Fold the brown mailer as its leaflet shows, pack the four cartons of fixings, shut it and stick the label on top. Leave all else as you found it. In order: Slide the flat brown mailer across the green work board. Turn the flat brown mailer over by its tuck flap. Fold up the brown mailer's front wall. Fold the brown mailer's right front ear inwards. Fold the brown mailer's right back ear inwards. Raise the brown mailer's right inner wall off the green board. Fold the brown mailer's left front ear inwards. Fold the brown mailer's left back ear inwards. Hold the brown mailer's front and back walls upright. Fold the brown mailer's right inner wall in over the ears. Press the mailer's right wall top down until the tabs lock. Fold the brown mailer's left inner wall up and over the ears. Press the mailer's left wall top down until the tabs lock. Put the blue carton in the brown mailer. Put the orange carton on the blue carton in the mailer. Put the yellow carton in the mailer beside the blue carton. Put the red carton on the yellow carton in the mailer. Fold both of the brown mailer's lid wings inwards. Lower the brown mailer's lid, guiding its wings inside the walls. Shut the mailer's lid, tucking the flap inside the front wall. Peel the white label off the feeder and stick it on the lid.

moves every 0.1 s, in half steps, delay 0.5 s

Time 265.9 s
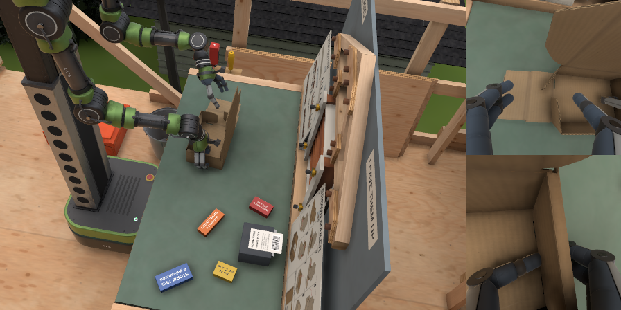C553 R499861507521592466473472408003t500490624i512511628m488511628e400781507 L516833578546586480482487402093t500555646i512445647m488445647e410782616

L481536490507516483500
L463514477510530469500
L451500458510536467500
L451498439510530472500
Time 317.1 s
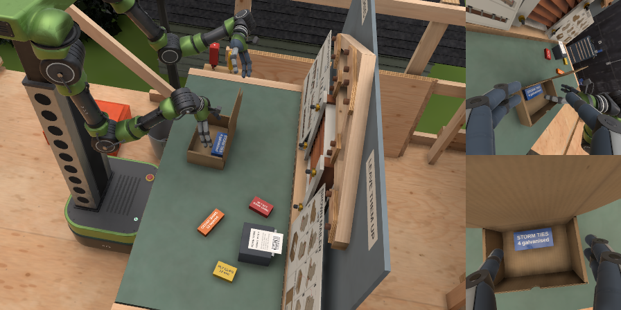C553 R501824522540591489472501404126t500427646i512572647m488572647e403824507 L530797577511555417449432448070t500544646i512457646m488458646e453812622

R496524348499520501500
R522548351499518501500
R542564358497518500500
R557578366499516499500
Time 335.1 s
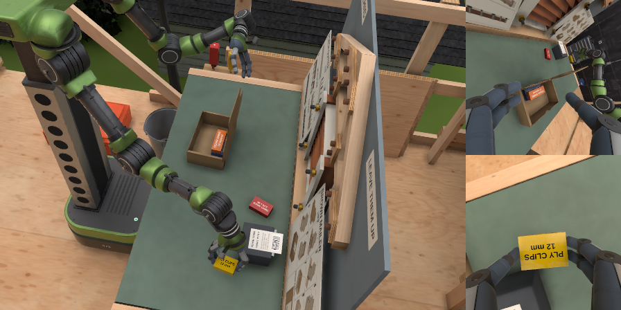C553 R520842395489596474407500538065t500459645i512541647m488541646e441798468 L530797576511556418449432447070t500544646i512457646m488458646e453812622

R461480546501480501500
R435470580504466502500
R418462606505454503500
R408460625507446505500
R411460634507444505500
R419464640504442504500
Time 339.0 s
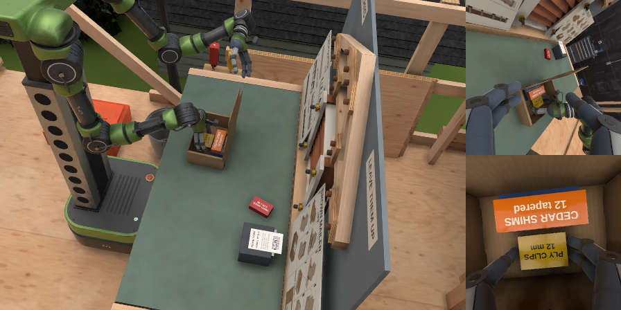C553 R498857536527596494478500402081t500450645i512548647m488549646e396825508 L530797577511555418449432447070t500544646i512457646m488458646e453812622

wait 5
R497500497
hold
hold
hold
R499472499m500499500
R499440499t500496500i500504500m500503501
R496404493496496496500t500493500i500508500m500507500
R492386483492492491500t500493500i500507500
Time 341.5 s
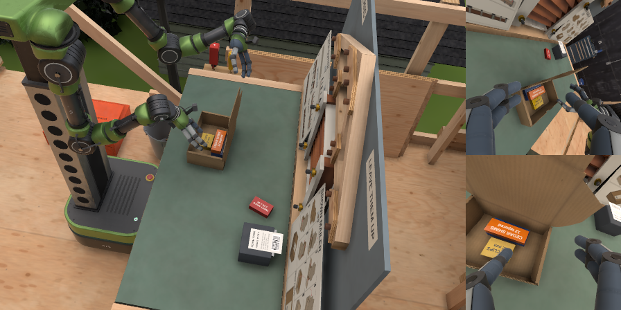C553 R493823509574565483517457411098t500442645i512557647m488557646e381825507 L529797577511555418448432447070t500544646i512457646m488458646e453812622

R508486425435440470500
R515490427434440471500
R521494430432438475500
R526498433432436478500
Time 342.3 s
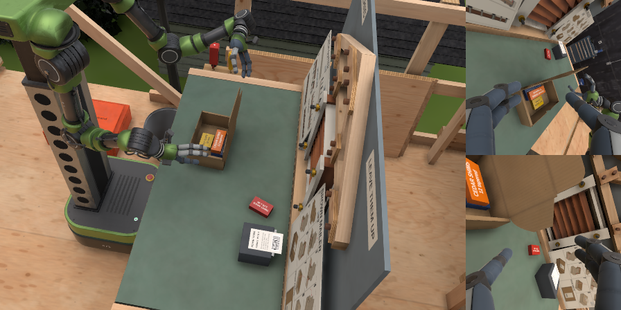C553 R495817480595525519526404492098t500442645i512557647m488557646e381825511 L530797577511555418449432447070t500544646i512457646m488458646e453812622

R557516459428436495500
R563520465428436497500
R568524471429434502500
R572528476429434505500
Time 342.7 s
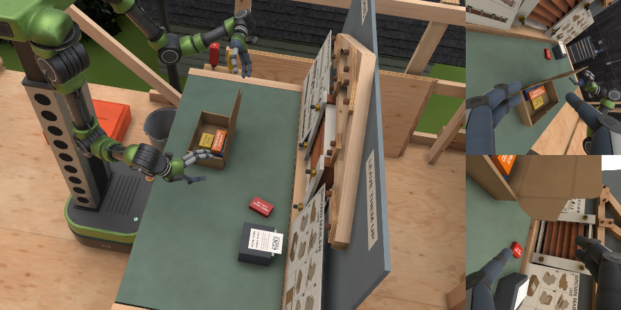C553 R501817472587528541514407535098t500442645i512557647m488557646e394825502 L530797577511556418449432447070t500544646i512457646m488458646e453812622

R576530480430436506500
R579532483430436509500
R583534488430436512500
R587538489430436515500
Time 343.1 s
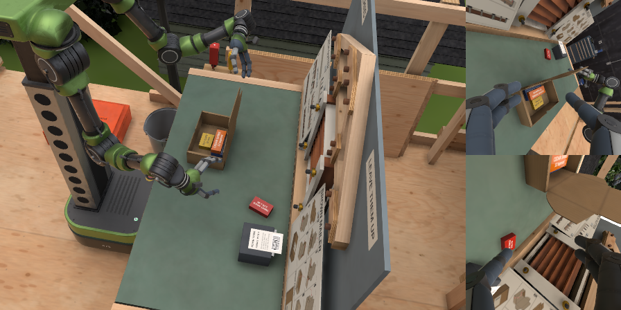C553 R512821465568548556490431571098t500442645i512557647m488557646e409821491 L530797577511556418449432447070t500544646i512457646m488458646e453812622

R591540494430436517500
R592542498431436519500
R594544499431436522500
R591546502434438522500
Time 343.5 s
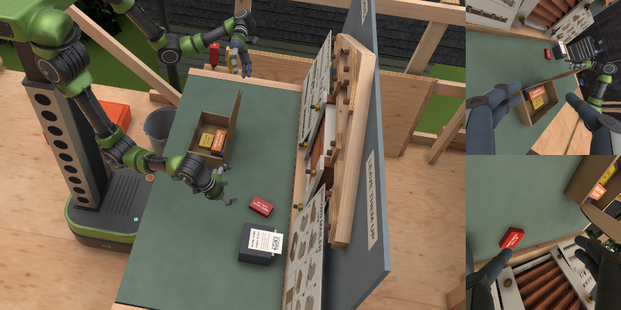C553 R526828462542574552461463584098t500442645i512557647m488557646e426815486 L530797576511556418449432447070t500544646i512457646m488458646e453812622

R578540503442446520500
R559532503455458516500
R534518502472476511500 L497498500
hold
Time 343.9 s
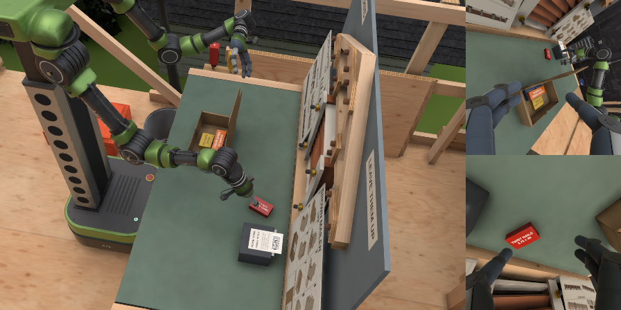C553 R543837460512596524429492570098t500442645i512557647m488557646e442805486 L530797577511556418449432447070t500544646i512457646m488458646e453812622

R503500500
R497500500499500499500
hold
R497502500
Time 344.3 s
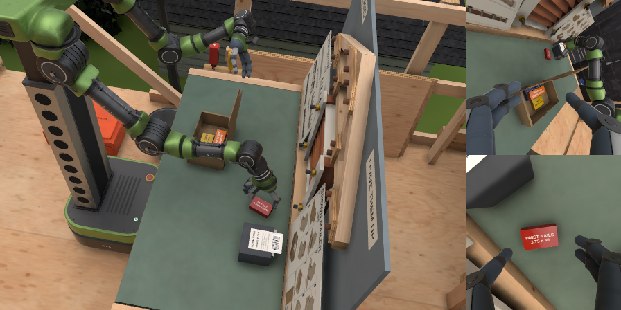C553 R553843460500600502415499553098t500442645i512557647m488557646e454795490 L530797577511556418449432447070t500544646i512457646m488458646e453812622

R499512501
R499530501
R499560501
R499580501
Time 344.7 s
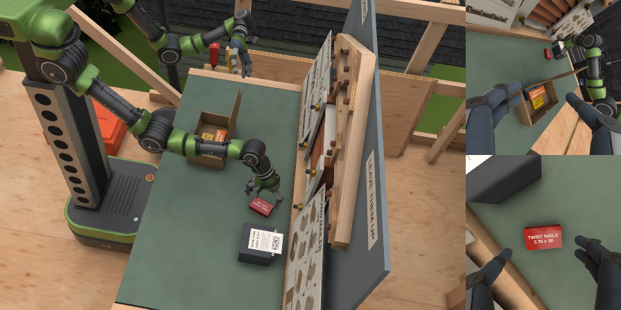C553 R553843460500600500415500552098t500442645i512557647m488557646e455795490 L530797577511556418449432447070t500544646i512457646m488458646e453812622

R499572501
R499546501
hold
hold
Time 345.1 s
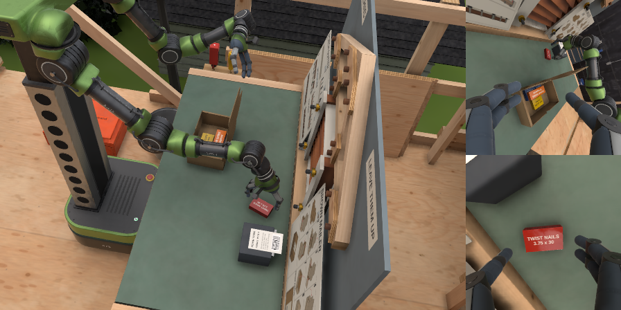C553 R554850460500600500415500552098t500442645i512557647m488557646e455795490 L530797577511555418449432447070t500544646i512457646m488458646e453812622

hold
Rt500504500i500496500m500495500
R497498500t500512500i500489500m500487500
Rt500512500i500489500
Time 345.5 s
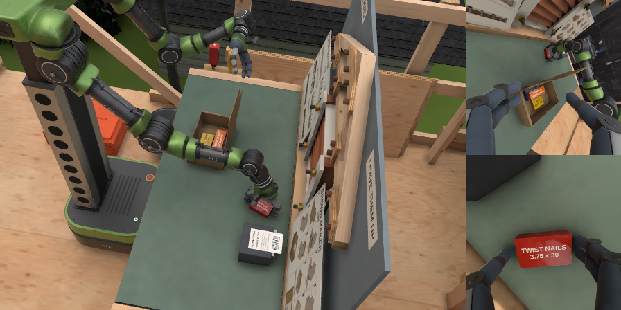C553 R554858460500600500415500552098t500442645i512557647m488557646e455795490 L530797577511556418449432447070t500544646i512457646m488458646e453812622

Rt500511500i500489500m500489500
Rt500502500i500499500m500498500
Rt500504500i500498500m500496500
Rt500507500i500496500m500494500
hold
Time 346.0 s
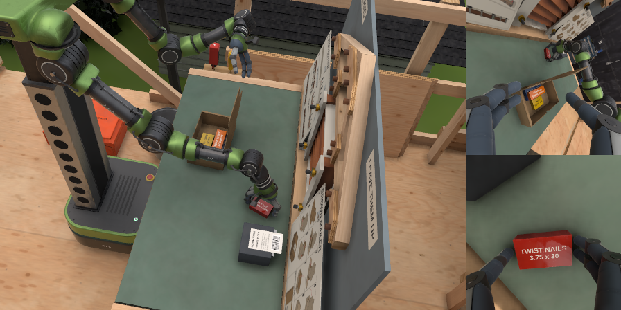C553 R554858460500600500415500552080t500451646i512549647m488548646e455795490 L530797577511556418449432447070t500544646i512457646m488458646e453812622

Rt500510500i500492500m500491500
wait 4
R497490500
R497480500
R497458500
R497438500
R496420501
R496416501
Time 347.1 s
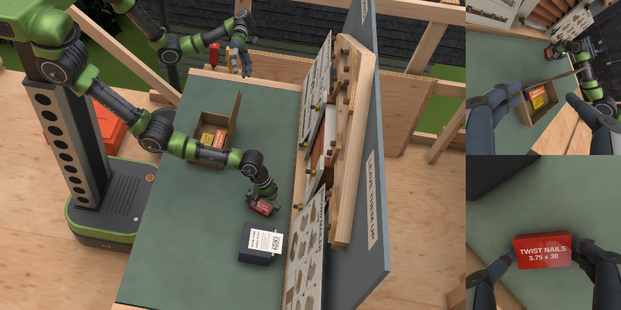C553 R554858460500600500415500552075t500454646i512546647m488546646e455795490 L530797577511556418449432447070t500544646i512457646m488458646e453812622

R497438500
R499466501
hold
hold
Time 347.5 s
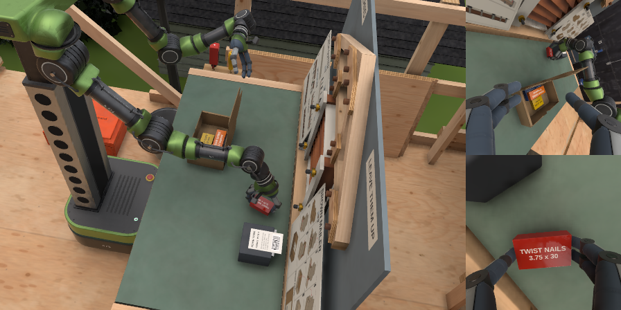C553 R554849460500600500415500552075t500454646i512546647m488546646e454795490 L530797577511556418449432447070t500544646i512457646m488458646e453812622

hold
R480488499512512495500
R460478498526524490500
R432466496545542484500
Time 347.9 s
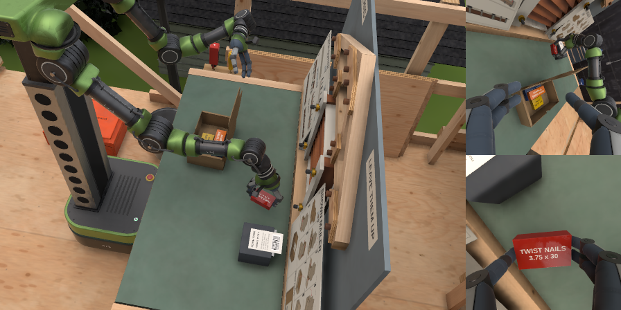C553 R554842460500600500415500552075t500454646i512546647m488546646e455795490 L530797577511556418449432447070t500544646i512457646m488458646e453812622

R415458498559556479500
R404454498568564480500
R401452500572568481500
R404454503572568484500
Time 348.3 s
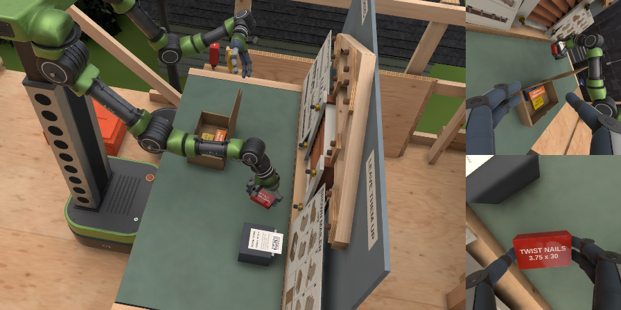C553 R551840460502600506418498557075t500454646i512546647m488546646e452797489 L530797577511555418449432447070t500544646i512457646m488458646e453812622

R405456508573570488500
R407458511573570491500
R410460514573570494500
R411464518572570497500
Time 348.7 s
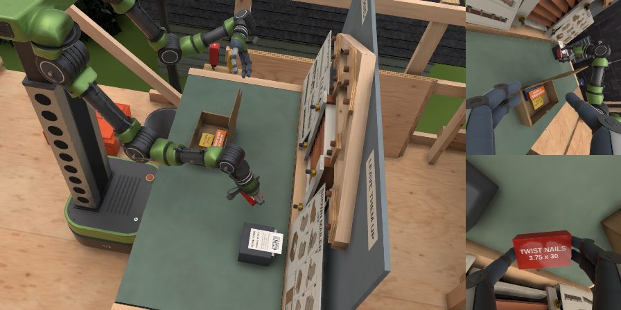C553 R537833460523590538441482579075t500453646i512546647m488546646e438808485 L529797576511555418448432447070t500544646i512457646m488458646e453812622

R415468522572570500500
R422472527571570504500
R427474533570570507500
R431478537570570512500
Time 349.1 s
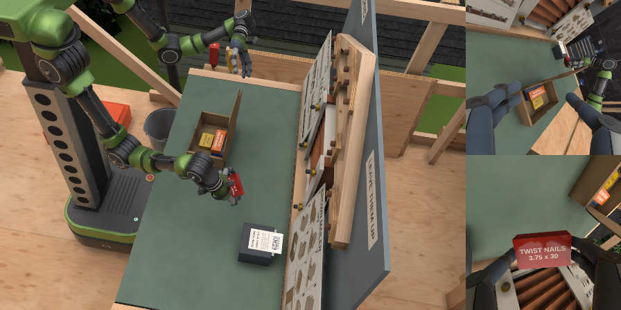C553 R522825462549566556474449582075t500453646i512546647m488546646e423816486 L530797576511556418449432447070t500544646i512457646m488458646e453812622

R437482543570570515500
R442486546567570518500
R449490551567572521500
R456494556565572525500
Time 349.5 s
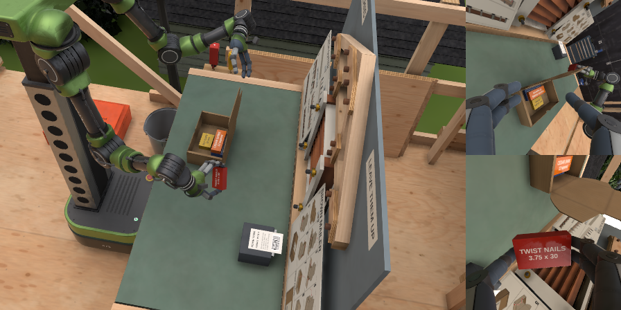C553 R507819467576540551509415553075t500453646i512546647m488545646e407822492 L530797576511556418449432447070t500544646i512457646m488458646e453812622

R461498562565570528500
R469502568562570530500
R475506571562568533500
R480510574560568534500
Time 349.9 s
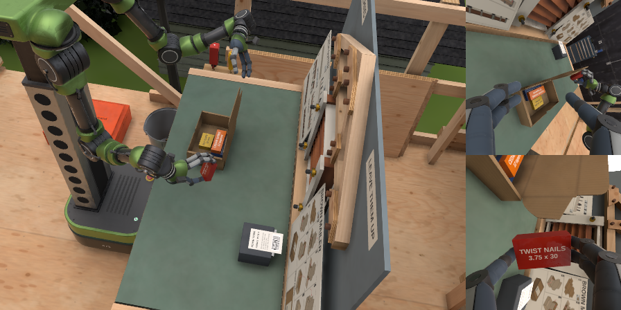C553 R499817474589533533530406512075t500453646i512546647m488545646e394825502 L530797576511556418449432447070t500544646i512457646m488458646e453812622

R486514577557566537500
R491516580556566541500
R497520583554564545500
R504524588551562551500
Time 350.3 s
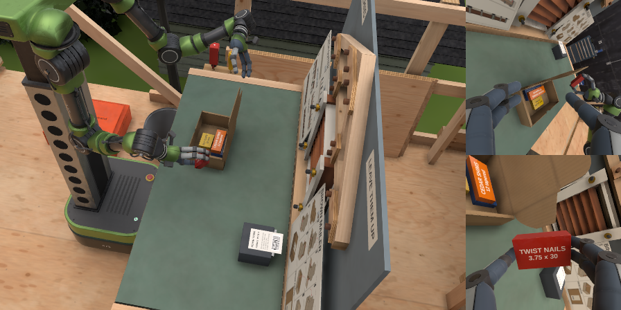C553 R494817485591541507541417462075t500453646i512546647m488545646e385825508 L530797577511556418449432447070t500544646i512457646m488458646e453812622

R509528594549562555500
R513532598546562561500
R516536601543562566500
R520540603539560567500
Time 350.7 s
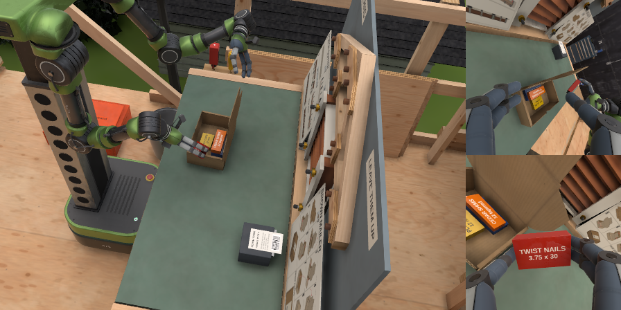C553 R492822500575565489531451419075t500453646i512546647m488545646e385825508 L530797577511556418449432447070t500544646i512457646m488458646e453811622

R522544599536558567500
R519556587529550560500
R516568572521540548500
R509580549515526532500
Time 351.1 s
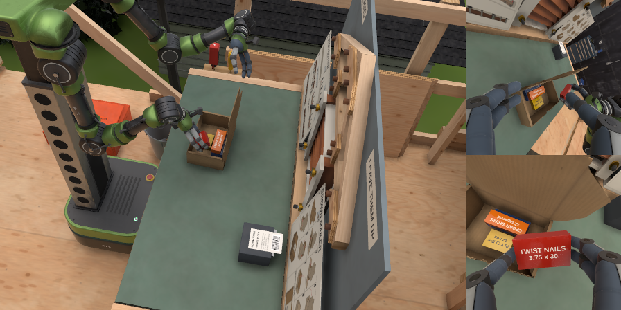C553 R494828515546588488513480403075t500453646i512546647m488545647e399825507 L530797577511556418449432447070t500544646i512457646m488458646e453812622

R503582527509516519500
R498568510
R497546503t500507500i500495500m500494500
R497522500t500503500i500498500m500498500
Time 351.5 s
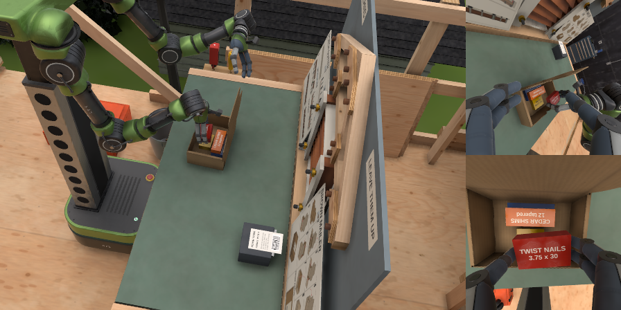C553 R497840532505600497483498401075t500453646i512546647m488545647e413822509 L530797577511555418449432447070t500544646i512457646m488458646e453812622

Rt500499500i500501500m500501500
Rt500498500i500502500m500502500
R499498499t500497500i500503500m500503500
Rt500496500i500504500m500504500
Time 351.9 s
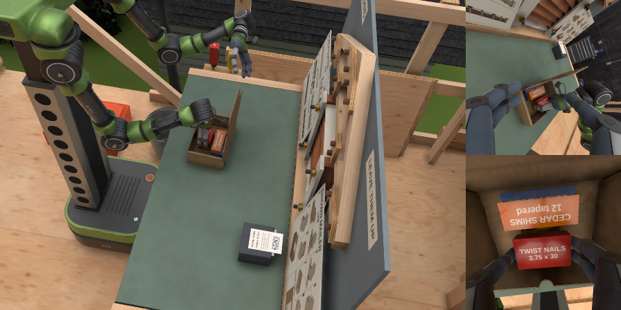C553 R497850535499600500479499402075t500453646i512546647m488545647e413822510 L530797577511555418449432447070t500544646i512457646m488458646e453812622

Rt500493500i500507500m500508500
hold
hold
hold
hold
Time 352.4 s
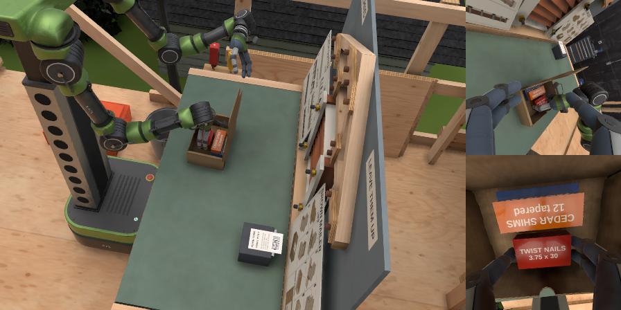C553 R498851535500600500479500402080t500451646i512548647m488548647e412822510 L530797577511555418449432447070t500544646i512457646m488458646e453812622

hold
hold
hold
hold
